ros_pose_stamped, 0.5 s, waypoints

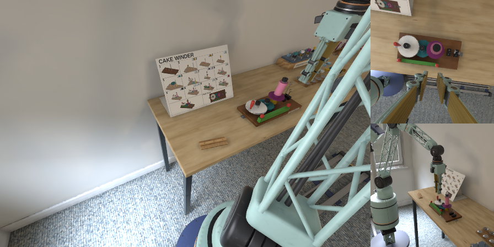R 363 -595 242, 1 -1 -100, -2 -100 1, 28. Base. Camera 51 174 608, 61 -31 -73, -46 -89 0
pose: {position: {x: 0.3630, y: -0.5952, z: 0.2424}, orientation: {x: 1.000, y: -0.008, z: 0.004, w: 0.004}}
gripper: {position: 0.0280}
base: {forward: 0.0000, left: 0.0000, turn_left: 0.000}

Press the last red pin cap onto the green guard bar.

pose: {position: {x: 0.3617, y: -0.5930, z: 0.2552}, orientation: {x: 1.000, y: -0.008, z: 0.000, w: 0.001}}
gripper: {position: 0.0610}
